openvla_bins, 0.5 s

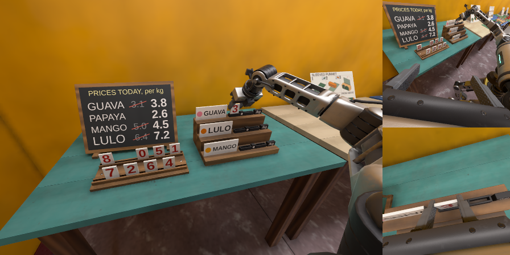R 206 -100 665, -16 33 93, 97 -11 21, 44. L -408 73 4, 55 8 83, 79 27 -55, 110. Head -33 29. Camera 421, 0 -87 -48

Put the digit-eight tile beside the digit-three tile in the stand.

130 124 118 128 128 129 127 128 128 128 128 128 128 255 128 128
